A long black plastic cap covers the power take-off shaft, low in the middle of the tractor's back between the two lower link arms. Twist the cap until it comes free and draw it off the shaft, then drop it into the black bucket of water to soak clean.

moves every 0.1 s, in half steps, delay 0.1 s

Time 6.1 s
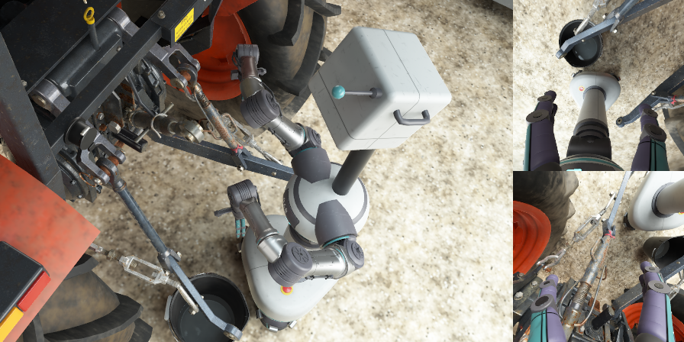C562 R533854510500600500526500404083t500450596i508549597m492549597e540801456 L530856398500600500474500596083t500550596i508451597m492451597e559811351

hold
R490504495496512502500
R473514486493532509500
R454524477487556513500
R438534468483578517500
R431540464479592519500
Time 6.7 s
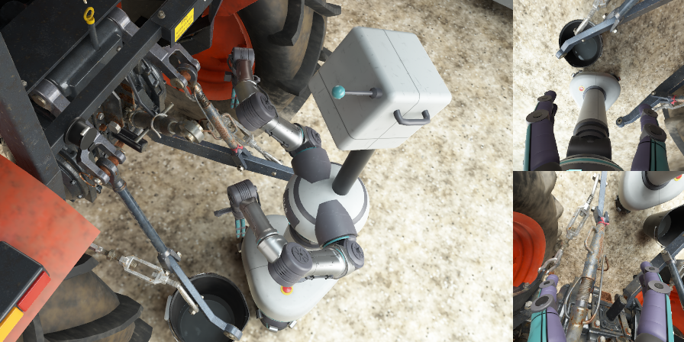C562 R523859505490599493487492401083t500450596i508549597m492549597e536806454 L530857398500600500474500596083t500550596i508451597m492451597e559811351

R431540462477596520500
R433538464477596518500t500504500i500496500m500496500
R438538466475596518500t500507500i500493500m500493500
R442538470473594520500t500510500i500490500m500490500
R444538472471594520500t500508501i500497501m500497501
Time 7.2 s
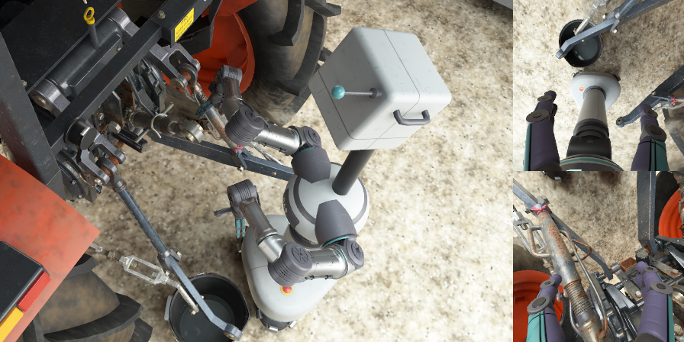C562 R505870496464593492420465452073t500457596i508542597m492542597e530814447 L530857398500600500474500596083t500550596i508451597m492451597e559811351

R446538472467592522500t500519502i500486502m500486502
R448536471466590524500t500498499i500499499m500499499
R450536473464590526500t500497498i500500498m500500498
R452536473462588529500t500500499i500499499m500499499
R454536475458584533500t500524497i500482499m500482499
